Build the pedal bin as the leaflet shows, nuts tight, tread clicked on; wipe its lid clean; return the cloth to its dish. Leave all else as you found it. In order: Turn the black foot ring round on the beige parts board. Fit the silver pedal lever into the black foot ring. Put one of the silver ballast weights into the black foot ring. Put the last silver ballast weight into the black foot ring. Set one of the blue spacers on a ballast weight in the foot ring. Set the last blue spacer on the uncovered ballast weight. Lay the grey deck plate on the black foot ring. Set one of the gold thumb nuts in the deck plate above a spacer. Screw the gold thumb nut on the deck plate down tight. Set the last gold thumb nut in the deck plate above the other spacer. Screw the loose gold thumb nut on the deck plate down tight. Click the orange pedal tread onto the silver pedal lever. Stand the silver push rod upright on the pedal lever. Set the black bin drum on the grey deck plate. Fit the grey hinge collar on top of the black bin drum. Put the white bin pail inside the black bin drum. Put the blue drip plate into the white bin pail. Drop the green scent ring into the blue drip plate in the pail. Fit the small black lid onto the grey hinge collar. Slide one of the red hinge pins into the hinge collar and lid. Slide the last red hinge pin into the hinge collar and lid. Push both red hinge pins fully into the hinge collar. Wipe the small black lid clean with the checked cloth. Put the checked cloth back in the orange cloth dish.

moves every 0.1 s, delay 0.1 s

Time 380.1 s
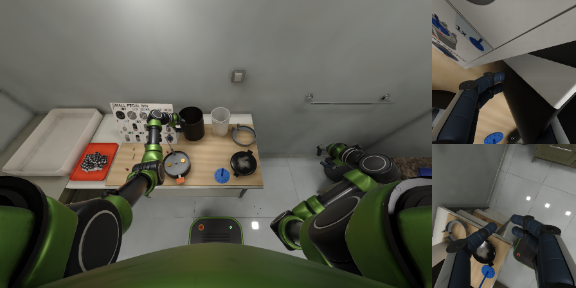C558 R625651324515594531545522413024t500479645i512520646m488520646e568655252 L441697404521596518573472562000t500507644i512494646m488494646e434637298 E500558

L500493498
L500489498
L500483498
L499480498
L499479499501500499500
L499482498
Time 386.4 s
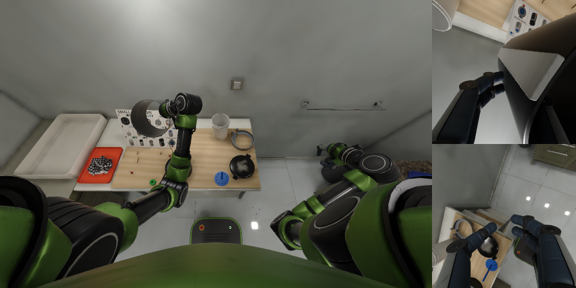C558 R624651324515594531545522413024t500479645i512520646m488520646e568655252 L445628376471572563406490468000t500508644i512494646m488497645e457646284 E500558

L507497458462506533500
L507497455468506524500
L505498453475508515500
L504499453480510508500
L504500454483513503500
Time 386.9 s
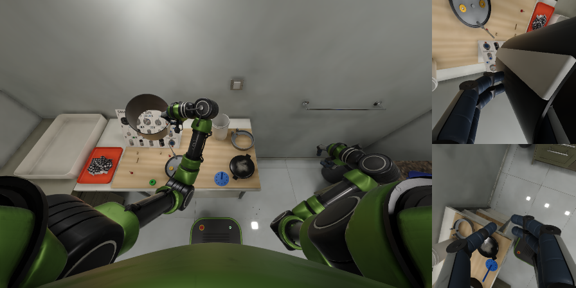C558 R624651324515594531545522413024t500479645i512520646m488520646e567655252 L447627360447579532416447492000t500508644i512494646m488497645e463645282 E500558

L503502455485516499500
L503505457486518495500
L503510460487521493500
L502514463486523491500
L502519467486524491500
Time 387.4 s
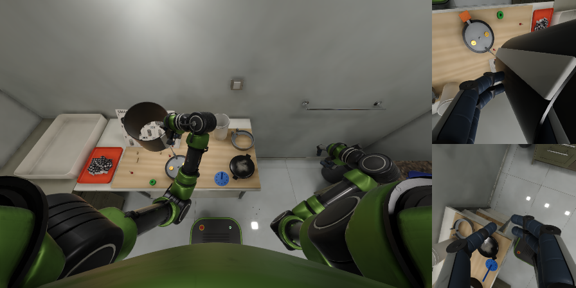C558 R624651324515594531545522413024t500479645i512520646m488520646e568655252 L450630343458587527415452522000t500508644i512494646m488496645e460650271 E500558

L501524470484525490500
R499499499 L501527474484525491500
L500525479488523494500
L500520485493520497500
L500512490497513499500
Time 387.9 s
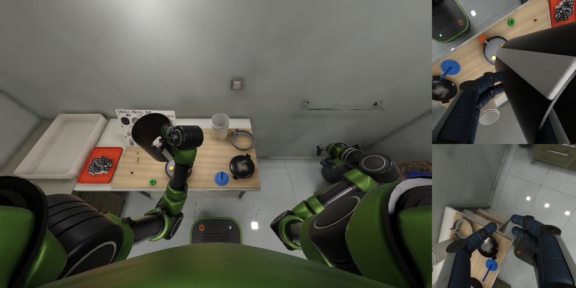C558 R625651325515594531545522413024t500479645i512520646m488520646e568655252 L451640333477595520423470557000t500508644i512494646m488496645e453654259 E500558

hold
hold
hold
hold
hold
hold
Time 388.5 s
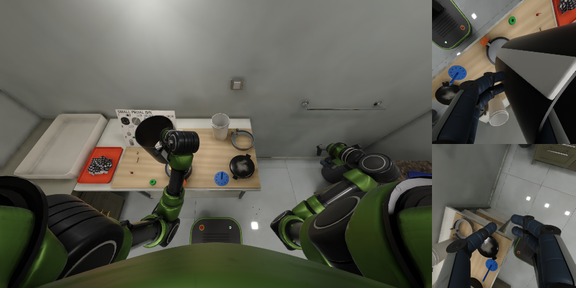C558 R624651325515594531545522413024t500479645i512520646m488520646e568655252 L451642332479596520428472564000t500508644i512495646m488496645e450655254 E500558

L499500498
L498500498500500502500
hold
hold
L499499499501500501500m500519489
hold
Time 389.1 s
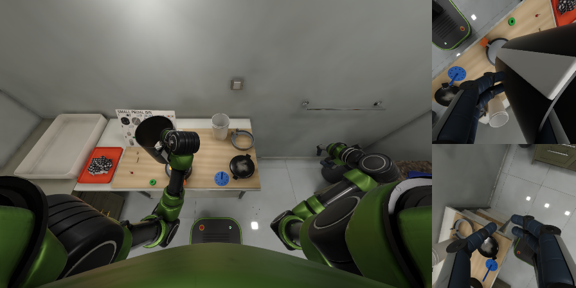C558 R625651325515594531545522413024t500479645i512520646m488520646e568655252 L451643332478596519429471564000t500508644i512495646m488496645e450655254 E500558

hold
L499499499500501500500
L500505500497503501500
L501512501494506501500
L502523501494507502500
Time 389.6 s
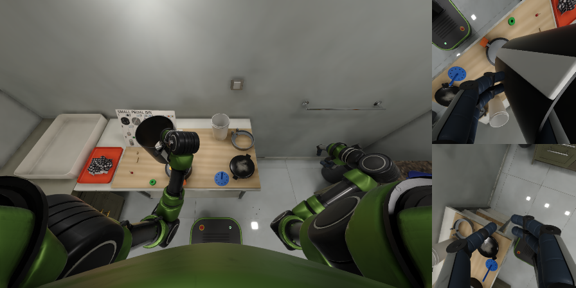C558 R625651325515594531545522413024t500479645i512520646m488520646e568655252 L451643332479596519429472565000t500508644i512495646m488496645e450655254 E500558

L501531500495506502500
L500541499
L499548498
L499553498
L499554498501500500500
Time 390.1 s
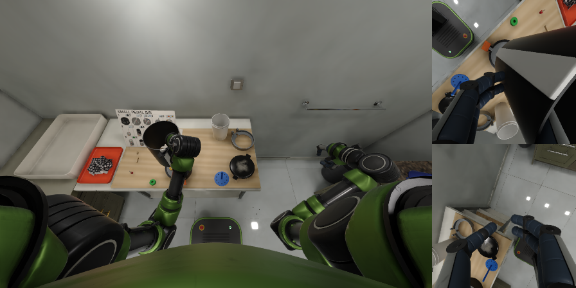C558 R624651325515594531545522413024t500479645i512520646m488520646e568655252 L452656332478597513434475571000t500508644i512495646m488496646e446656247 E500558

L500555498
L500554499
L500551499
L499545499500500500500
L498539499499500499500
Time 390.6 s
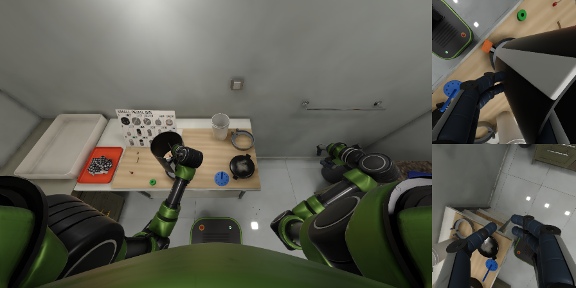C558 R625651325515594531545522413024t500479645i512520646m488520646e568655252 L452678332478597513434475571000t500508644i512495646m488496646e442656237 E500558

L498534499499500498500
L498528500499500498500
L498522500499500498500
L499514500
Li500524485
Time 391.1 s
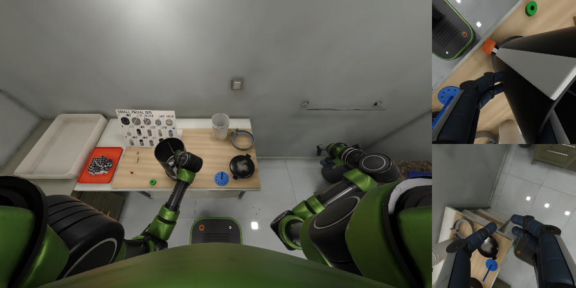C558 R625651325515594531545522413024t500479645i512520646m488520646e568655252 L451692333481598511434479572000t500508644i512495646m488496646e441655235 E500558

hold
hold
hold
L499499499
L499501499501499500500
L499503499501498500500
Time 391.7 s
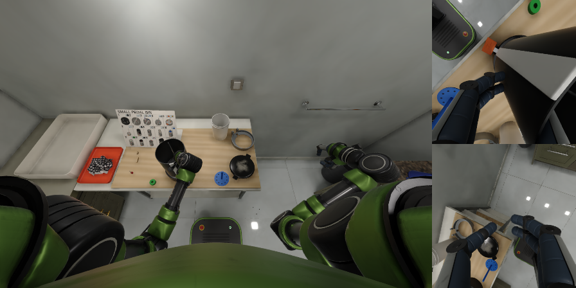C558 R625651325515594531545522413024t500479645i512520646m488520646e568655252 L451694333482598511433480572000t500508644i512495646m488496645e441655235 E500558

L498505499500497500500
L498505498500497500500
L498505499
L498504500
L498502501501499501500
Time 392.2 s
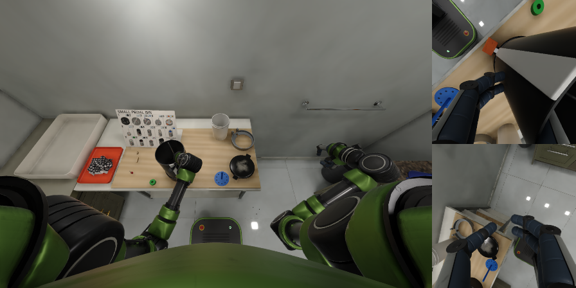C558 R625651325515594531545522413024t500479645i512520646m488520646e568655252 L451696333482598510431481570000t500508644i512495646m488496645e442655235 E500558

L498501501
L498502500
L499502499501500501500
L500503498502500502500
L501503497
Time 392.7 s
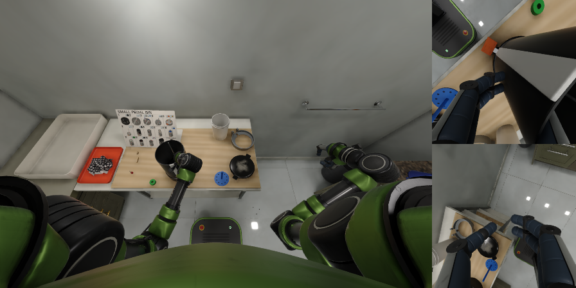C558 R624651325515594531545522413024t500479645i512520646m488520646e568655253 L450697333482598510431480569000t500508644i512495646m488496645e442655235 E500558

L501503497502500502500
L501503497502500502500
L501504497502500502500
L501505497502500502500
L501506496502500502500
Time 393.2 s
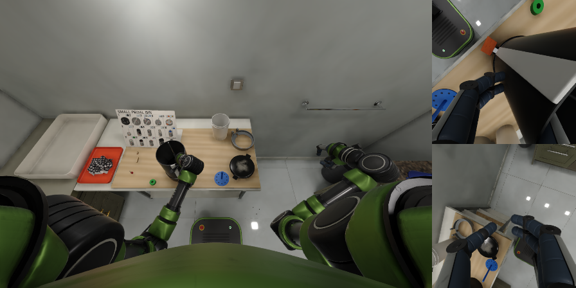C558 R624651325515594531545522413024t500479645i512520646m488520646e568655253 L451698333479597512431477569000t500508644i512495645m488496645e441655235 E500558

L500506496502500502500
L499507496
L498507497
L498508497
L497509498
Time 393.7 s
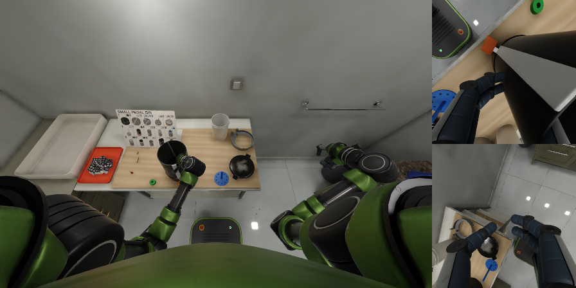C558 R624651325515594531545522413024t500479645i512520646m488520646e567655253 L452699333478596514432474568000t500508644i512496645m488496645e440655235 E500558

L497511498
L497511498i500522487m500519490
L497512498t500474484i500520489m500520489
L498499500
L497499500500500500500
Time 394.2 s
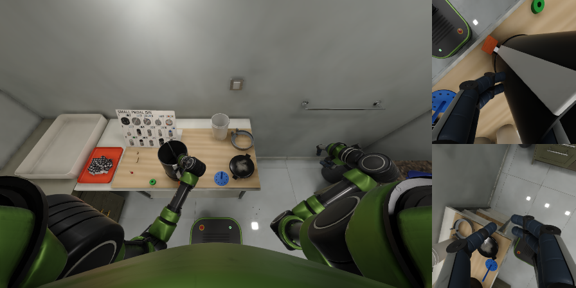C558 R624651325515594532545522413024t500479645i512520646m488520646e567655253 L452699333477596514432474568000t500508643i512496645m488496645e440655235 E500558

L497499501
hold
hold
hold
L499496499
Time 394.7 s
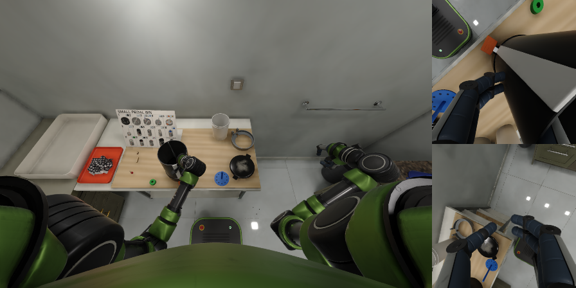C558 R625651325515594531545522413024t500479645i512520646m488520646e568655253 L452699333478596514432474568000t500508643i512495645m488496645e441655235 E500558

L499492499
L499487499
L499484499
L500482498
L500485498
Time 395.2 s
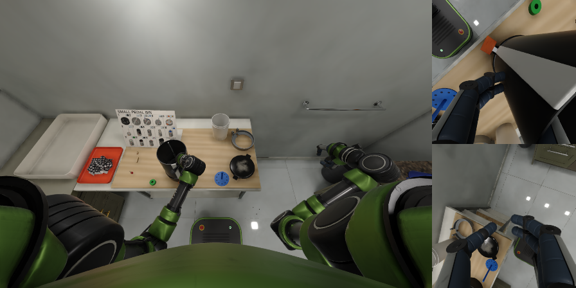C558 R625651325515594531545522413024t500479645i512520646m488520646e568655252 L452696332478597514431475568000t500508643i512495645m488495645e441655234 E500558

L500490498501500501500
hold
hold
hold
hold
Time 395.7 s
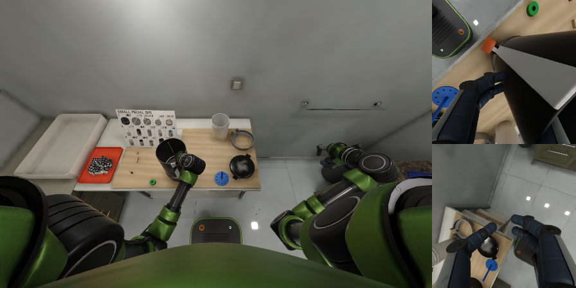C558 R625651325515594531545522413024t500479645i512520646m488520646e568655252 L452693332478596514432474568000t500508643i512495645m488495645e441655235 E500558

hold
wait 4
L500498500
hold
L500498499
hold
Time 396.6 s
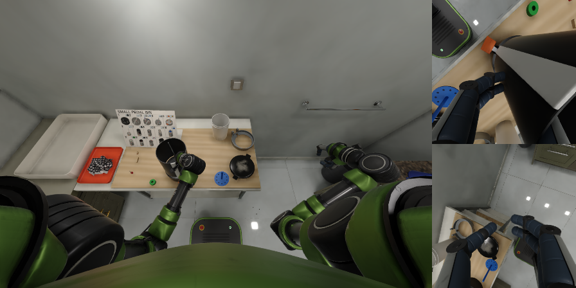C558 R625651325515594531545522413024t500479645i512520646m488520646e568655252 L452693333478596514432474568000t500508643i512495645m488495645e441655235 E500558

hold
L499500499501499500500i500522488m500521488
L498502499501498498500
L496504500501498496500
L496505500501497495500
L495505500501497495500
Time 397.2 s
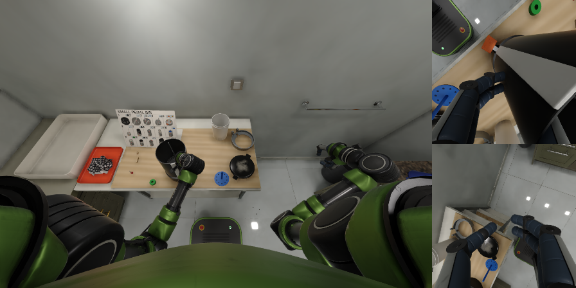C558 R625651325515594531545522413024t500479645i512520646m488520646e568655252 L452694333480597514430476567000t500508643i512495645m488495645e441655235 E500558

L496506499
L497506499
L498506500
L498504501500500500500
L498502501
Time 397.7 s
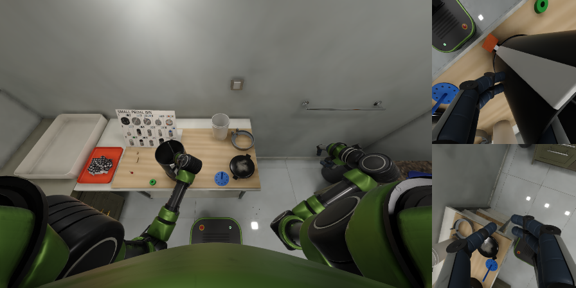C558 R625651325515594531545522413024t500479645i512520646m488520646e568655253 L451697333484598514427479565000t500508643i512495645m488495645e441655234 E500558

L498501500501500501500
L498502499
L499502498
L500503498502500502500
L501503498
